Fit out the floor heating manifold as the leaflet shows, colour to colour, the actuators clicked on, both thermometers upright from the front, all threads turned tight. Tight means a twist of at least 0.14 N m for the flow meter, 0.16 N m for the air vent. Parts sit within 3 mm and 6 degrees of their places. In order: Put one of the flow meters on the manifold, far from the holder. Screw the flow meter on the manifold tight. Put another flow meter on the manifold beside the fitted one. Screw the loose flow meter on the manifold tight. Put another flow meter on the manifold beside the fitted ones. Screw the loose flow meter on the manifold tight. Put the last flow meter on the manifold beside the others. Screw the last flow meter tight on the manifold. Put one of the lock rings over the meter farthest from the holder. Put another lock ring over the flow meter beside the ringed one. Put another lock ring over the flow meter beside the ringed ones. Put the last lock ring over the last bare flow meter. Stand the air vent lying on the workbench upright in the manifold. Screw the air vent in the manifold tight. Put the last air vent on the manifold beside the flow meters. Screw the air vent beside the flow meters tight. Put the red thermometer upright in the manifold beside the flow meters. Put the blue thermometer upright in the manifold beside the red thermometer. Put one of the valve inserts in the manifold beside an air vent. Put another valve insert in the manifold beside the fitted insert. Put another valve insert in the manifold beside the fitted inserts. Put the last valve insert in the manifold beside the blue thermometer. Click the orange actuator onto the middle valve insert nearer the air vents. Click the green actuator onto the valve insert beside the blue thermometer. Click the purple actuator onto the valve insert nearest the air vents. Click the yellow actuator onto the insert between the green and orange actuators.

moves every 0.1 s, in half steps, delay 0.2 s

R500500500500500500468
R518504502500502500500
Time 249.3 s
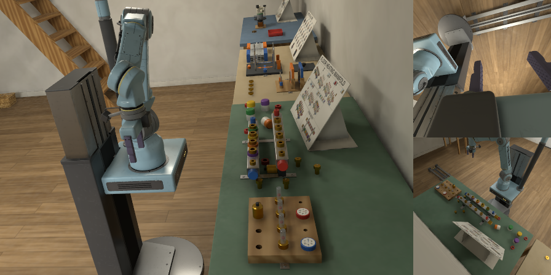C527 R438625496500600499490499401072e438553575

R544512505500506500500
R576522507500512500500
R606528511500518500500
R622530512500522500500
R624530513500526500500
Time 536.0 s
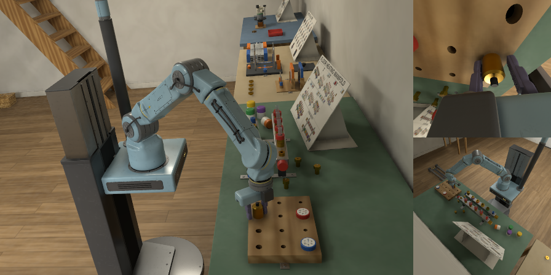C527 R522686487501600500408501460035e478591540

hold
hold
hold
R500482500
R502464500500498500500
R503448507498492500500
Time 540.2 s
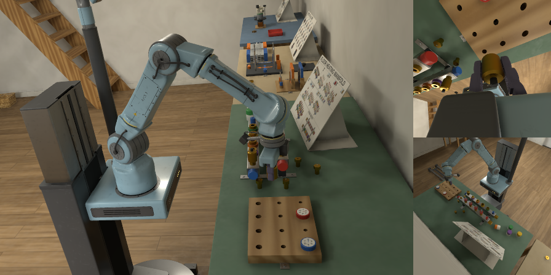C527 R532657497500600500464500407030e467568526

R529478598
R530478602
R532478606
R532484606
R530496596
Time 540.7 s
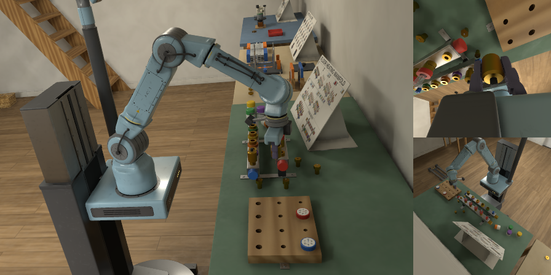C527 R540651521500600500464500407030e468566537

R525510580
R514524550
R506530522
R502520502
hold
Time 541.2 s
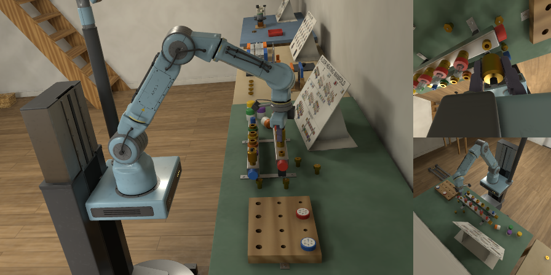C527 R547652544500600500465500406030e473568546

hold
hold
hold
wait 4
R500516500500502502500
R500532500
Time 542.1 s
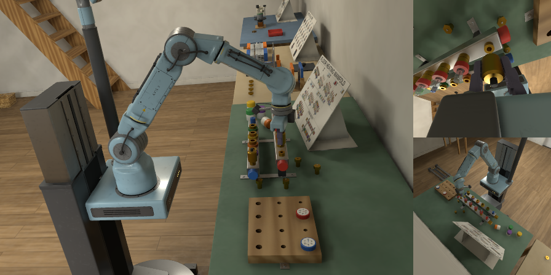C527 R547655544501600500465500406030e474569546

R502530500
R500518500
R500514500
R500512500
R500508500
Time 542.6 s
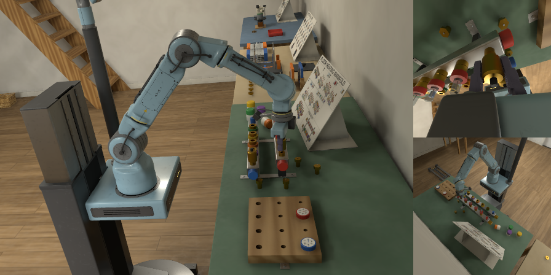C527 R547661544500600500464500407030e477571546

hold
hold
R505504497500548500500
R510504492500596500500
R508504489500612502500
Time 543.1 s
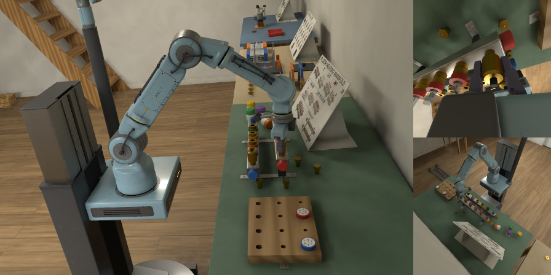C527 R547662544500600500459500409030e477571546

R507504487498614502500
R503506486498616502500
R501506486498616502500e508506522
R497506485497614504500
R495506487497616504500
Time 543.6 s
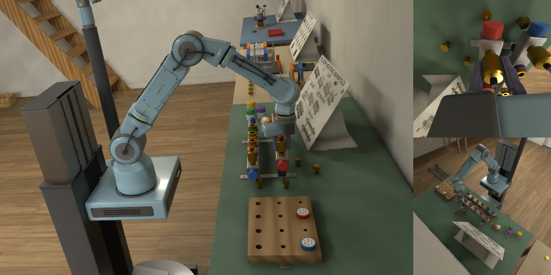C527 R549662541501600500400501492030e479572553

R492504488497618504500
R490504490499616504500
R487504493499616504500
R489504496499606504500
R492504498499568504500
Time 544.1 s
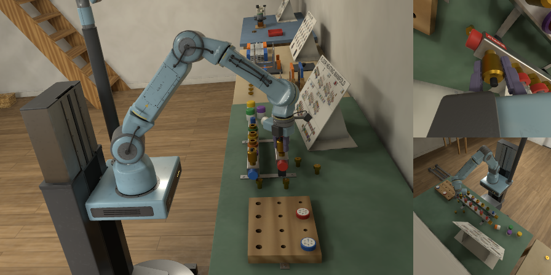C527 R547662537501600500447501585030e480573561

R498504500
hold
hold
R502504500500502502510
hold
hold
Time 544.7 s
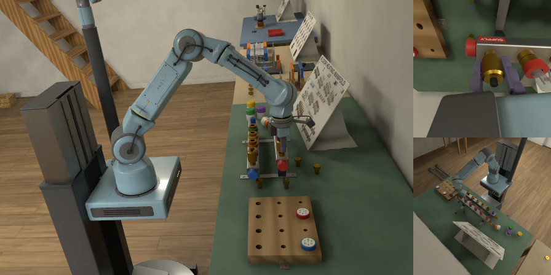C527 R546662537501600500484500599030e480573566

hold
R500500498502490502500
R505498497502470502500
R509496498500442500500
R513496505500414498500
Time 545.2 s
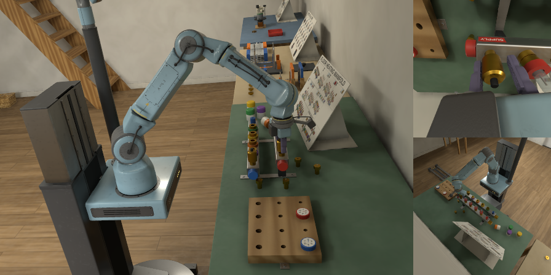C527 R546663537500600500482500598041e481574566

R515498509502396500500
R512500513502390500500
R509500514502388498500
R505500517500390498500
R503500517500390500500
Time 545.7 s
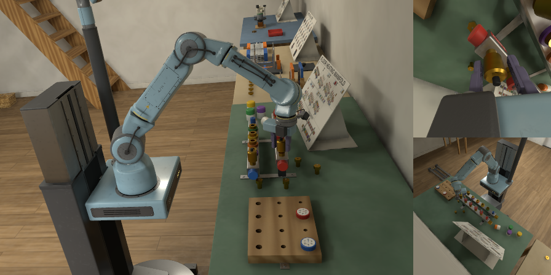C527 R549662538499600500416499554041e481574558

R498500518502392500500
R494500517502388500500
R489500516502388498500
R487500514502390498500
R486500509500392498500
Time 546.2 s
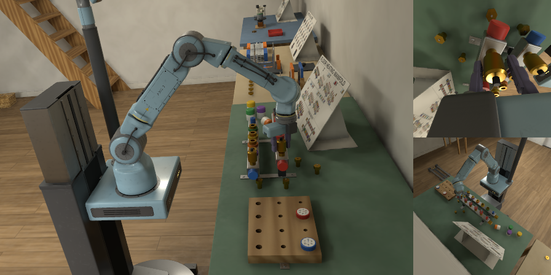C527 R550662543499600500412499452041e479572551

R484500507500390500500
R483500505502390500500
R482500498502392500500
R483498494502392498500e486496460
R483500493502390498500e486498458
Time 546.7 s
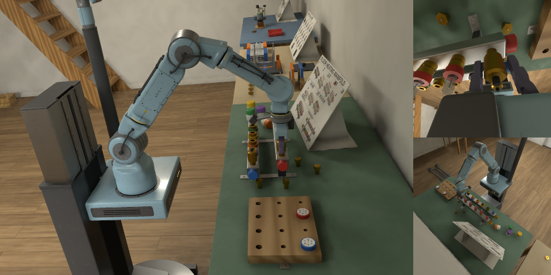C527 R546662546499600500499500400041e476570544

R486500489500394498500
R488500489500396498500
R493498486502396498500
R495500483502394500500
R497500483502396500500
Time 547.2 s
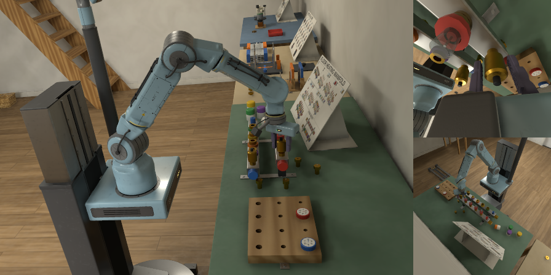C527 R541662543500600499585500448041e472570534

R501500484502396498500
R506500483502396498500
R507500485502398498500
R511500488502398498500
R512500490500402498500
